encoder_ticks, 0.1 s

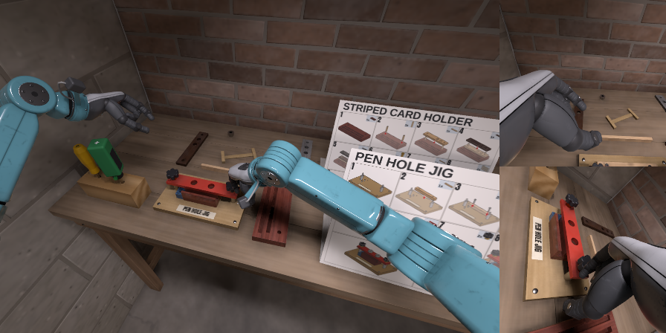R joints 52 13 -60 92 33 -72 25, 502 20 955, 1 0 -100, 80 60 1, 27, tips 15 16 124, 14 73 125, 7 44 74. L joints 52 37 -17 77 71 -68 28, 620 267 1113, 6 -70 -71, -100 -8 0, 25, tips 15 -19 124, 15 -75 125, 6 -43 74. Torso joints 382. Base. Head 0 45. Camera 125 -2 1441, 71 0 -70, 0 -100 0
2644,2197,1369,3099,2420,1232,2334,27,15,16,124,14,73,125,7,44,74,2634,2471,1853,2925,2858,1271,2362,25,15,-19,124,15,-75,125,6,-43,74,382,0,0,2048,2049,2557

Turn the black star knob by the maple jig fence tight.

2664,2147,1363,3028,2430,1250,2310,28,15,17,124,15,74,125,7,44,75,2637,2469,1851,2922,2857,1271,2361,25,15,-19,124,15,-75,126,6,-43,74,381,0,0,2049,2049,2557
